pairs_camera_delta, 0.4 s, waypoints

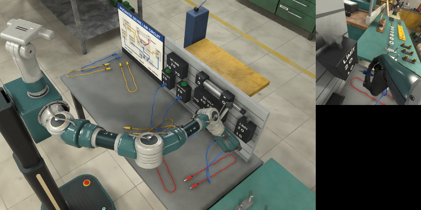R 331 179 1327, 27 38 88, 61 64 -47, 0, tips 19 35 106, 20 56 108, 6 45 62, -10 44 56, -22 42 51. Base. Camera 1277, 0 -67 -74

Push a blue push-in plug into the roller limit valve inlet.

position x=+9 y=-11 z=+4 rotation rx=-1.8 ry=-0.6 rz=+2.5 grip=-1 thumb thumb_x=+1 thumb_y=+9 thumb_z=-4 index index_x=+1 index_y=-9 index_z=-5 middle middle_x=+0 middle_y=+0 middle_z=+0 ring ring_x=+0 ring_y=+0 ring_z=+0 little little_x=+0 little_y=+0 little_z=+0
